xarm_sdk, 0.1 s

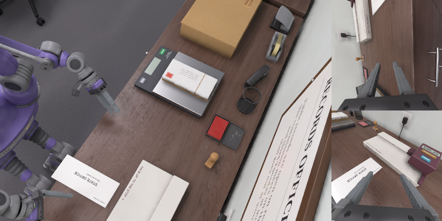R 470 -192 133, 62 45 -64, 62 -78 5, 80. L 376 227 64, 77 -16 -62, -63 -2 -77, 36. Camera 767 -311 1274, -15 46 -87, 88 46 10
right.set_servo_cartesian([469.9, -192.1, 132.5, 175.4, -49.8, 41.8])
right.set_gripper_position(850)
left.set_servo_cartesian([375.9, 227.1, 63.7, -128.8, -6.6, -96.7])
left.set_gripper_position(386)

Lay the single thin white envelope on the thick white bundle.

right.set_servo_cartesian([469.6, -192.3, 132.7, 175.4, -49.8, 41.8])
left.set_servo_cartesian([357.1, 176.3, 57.1, -128.9, -6.3, -96.7])
